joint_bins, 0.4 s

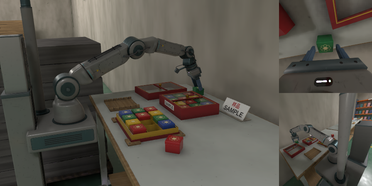R joints -4 60 14 46 -22 56 28, 823 101 49, 34 -5 -94, 17 99 1, 70. Torso joints 409. Base. Camera 21 -1240 453, 29 92 -27, 95 -31 -3

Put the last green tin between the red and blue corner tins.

128 128 128 129 128 127 128 112 128 128 128 128
